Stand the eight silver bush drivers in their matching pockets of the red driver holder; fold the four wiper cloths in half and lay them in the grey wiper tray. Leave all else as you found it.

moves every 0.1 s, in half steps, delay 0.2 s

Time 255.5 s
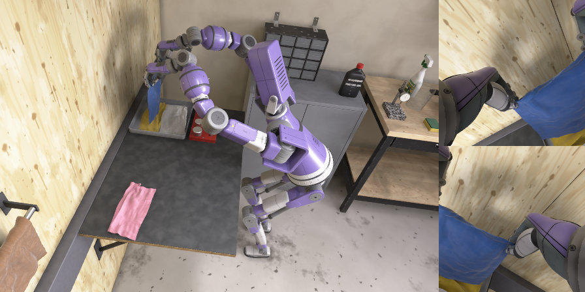C543 R446695604466594503406466507000t515538625i523549625m504548626r488547622e553677629 L442695555466594503594535492000t514462625i522450625m504449626r488453622e516698497

R508500502 L506500502
R516500503500500498500 L514502503500500498500
R526500505500502496500 L524502505500500496500
R532500506498502494500 L532504506498502494500
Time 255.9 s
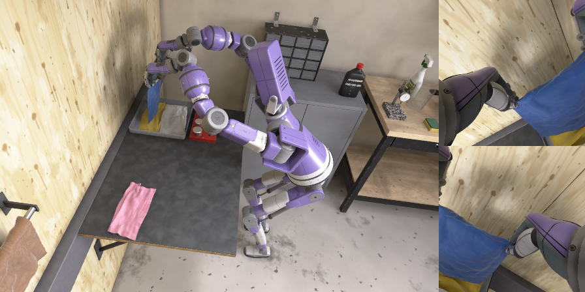C543 R447695604466594503406466507000t515538625i523549625m504548626r488547622e554676630 L442695555466594503594534492000t514462625i522450625m504449626r488453622e516698496

R540500506498502494500 L540506508498502494500
R546502509498502494500 L542508506498500492500
R550504507498500492500 L546510507498500492500
R554506505499502490500 L550510505499502490500
